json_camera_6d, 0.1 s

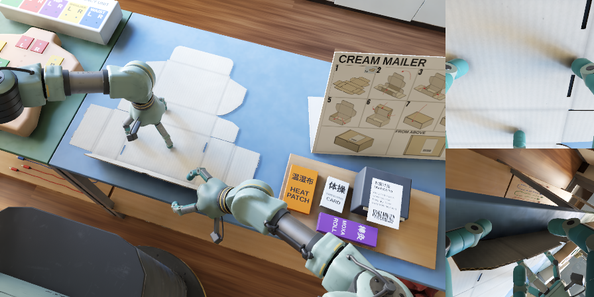R -83 121 889, -61 4 79, -67 -55 -49, 74, tips 0 -45 146, 39 22 146, -39 23 146. L -202 -60 1013, 0 40 92, -98 18 -8, 129, tips 0 73 146, 62 -36 146, -63 -37 146. Base. Camera 921, 1 -40 -92
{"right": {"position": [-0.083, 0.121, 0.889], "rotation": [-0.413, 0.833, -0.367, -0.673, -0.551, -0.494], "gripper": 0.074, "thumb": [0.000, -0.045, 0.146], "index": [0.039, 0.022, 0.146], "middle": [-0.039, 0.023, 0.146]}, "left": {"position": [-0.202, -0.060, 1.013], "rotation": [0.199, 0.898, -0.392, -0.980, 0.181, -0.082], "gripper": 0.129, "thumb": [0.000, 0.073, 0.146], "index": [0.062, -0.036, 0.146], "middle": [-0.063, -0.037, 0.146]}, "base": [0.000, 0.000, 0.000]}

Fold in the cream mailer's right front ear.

{"right": {"position": [-0.078, 0.115, 0.890], "rotation": [-0.405, 0.836, -0.370, -0.675, -0.546, -0.496], "gripper": 0.074, "thumb": [0.000, -0.045, 0.146], "index": [0.039, 0.022, 0.147], "middle": [-0.038, 0.022, 0.147]}, "left": {"position": [-0.205, -0.052, 1.027], "rotation": [0.184, 0.900, -0.395, -0.983, 0.166, -0.081], "gripper": 0.114, "thumb": [0.000, 0.068, 0.148], "index": [0.063, -0.036, 0.147], "middle": [-0.054, -0.033, 0.149]}, "base": [0.000, 0.000, 0.000]}
